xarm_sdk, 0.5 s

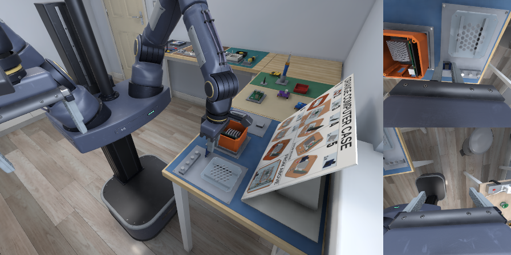R 363 -300 273, 0 0 -100, 0 -100 0, 110. L 493 60 58, -6 -1 -100, 6 -100 0, 20. Base. Camera 716 -312 484, -50 60 -62, 78 62 -4
right.set_servo_cartesian([362.7, -300.0, 273.1, -179.9, 0.1, 0.0])
right.set_gripper_position(850)
left.set_servo_cartesian([493.2, 59.8, 58.0, 179.9, 3.7, 3.6])
left.set_gripper_position(158)
base.move(0.0, 0.0, 0.0)

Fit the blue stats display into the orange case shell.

right.set_servo_cartesian([362.5, -300.1, 273.1, -180.0, 0.0, 0.0])
left.set_servo_cartesian([491.8, 59.6, 46.1, 179.9, 3.6, 3.6])
